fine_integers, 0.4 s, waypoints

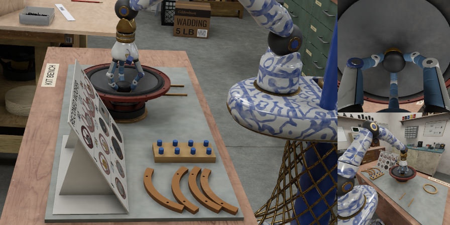R 579 -7 116, 0 0 -100, 92 -39 0, 48, tips 0 -32 146, 28 16 146, -27 16 146. Base. Camera 660 1609 796, -13 -89 -43, -99 11 7
57928,-654,11561,-26186,-17312,-78,4845,0,-3233,14580,2827,1620,14566,-2726,1630,14580,0,0,0

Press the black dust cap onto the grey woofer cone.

57759,-666,10965,-26125,-17269,-23,3354,0,-1168,13832,210,128,13344,-86,173,13372,-3,-4,0
